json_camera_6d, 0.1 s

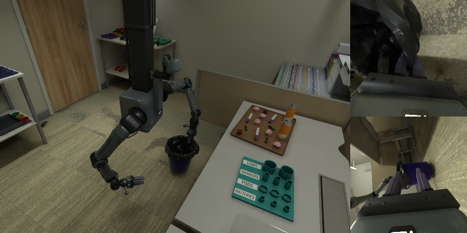R -261 506 1655, 94 -5 33, -14 84 53, 41. L 140 241 1977, -17 95 26, 68 -7 73, 17. Base. Camera 1581, 4 -83 -56
{"right": {"position": [-0.261, 0.506, 1.655], "rotation": [0.300, 0.545, -0.783, -0.139, 0.837, 0.529], "gripper": 0.041}, "left": {"position": [0.140, 0.241, 1.977], "rotation": [-0.710, -0.304, 0.635, 0.683, -0.073, 0.727], "gripper": 0.017}, "base": [0.000, 0.000, 0.000]}

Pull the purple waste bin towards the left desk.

{"right": {"position": [-0.261, 0.506, 1.654], "rotation": [0.300, 0.544, -0.783, -0.139, 0.837, 0.529], "gripper": 0.041}, "left": {"position": [0.139, 0.240, 1.976], "rotation": [-0.711, -0.303, 0.634, 0.679, -0.062, 0.732], "gripper": 0.011}, "base": [0.009, -0.001, 0.004]}
